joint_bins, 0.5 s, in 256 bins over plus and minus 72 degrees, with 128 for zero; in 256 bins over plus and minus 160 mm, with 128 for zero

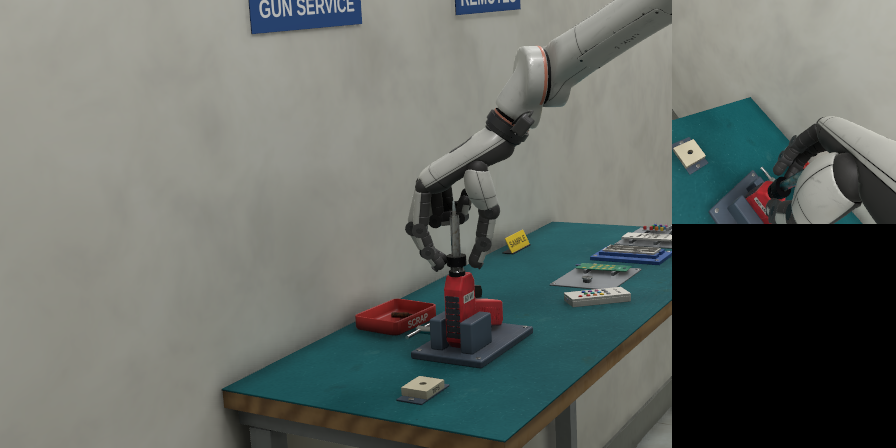R joints 9 -2 119 22 40 -64, 581 0 935, 0 -1 -100, 93 37 -1, 34, tips 21 39 177, 33 94 178, 9 94 177, -14 58 94, -30 56 84. Torso joints 405. Base. Camera -253 1314 1305, 62 -76 -20, -78 -62 -7

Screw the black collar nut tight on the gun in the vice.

137 148 104 125 181 44 64 128 128 128 128 128 128 128 128 128 128 128 128 128 128 128 128 128 128 128
